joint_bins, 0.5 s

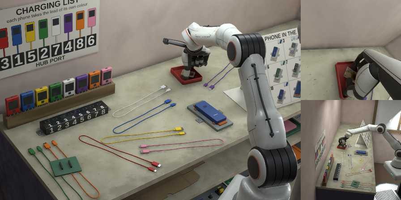R joints 41 43 73 -43 40 43, 614 -556 10, 0 0 -100, 30 -95 0, 21, tips 24 38 155, 24 96 156, 9 63 92, -14 60 82, -31 58 74. Torso joints 422. Camera -144 1156 1139, 39 -72 -57, -85 -52 8

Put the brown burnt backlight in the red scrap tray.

128 131 128 126 126 132 45 128 123 129 128 132 128 128 128 128 128 128 128 128 128 128 128
